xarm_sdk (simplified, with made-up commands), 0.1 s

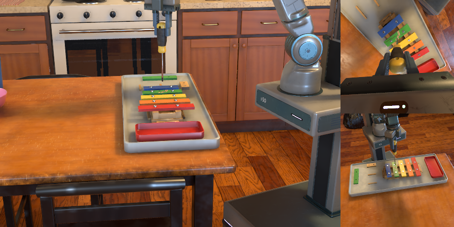R 563 -113 276, 1 1 -100, -63 77 0, 31. Camera 1243 1421 630, -39 -85 -36, -91 42 -1
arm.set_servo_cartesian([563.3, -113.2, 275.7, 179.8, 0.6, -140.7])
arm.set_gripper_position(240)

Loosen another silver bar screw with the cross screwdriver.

arm.set_servo_cartesian([574.8, -115.8, 276.6, 179.8, 0.6, -166.2])
arm.set_gripper_position(0)
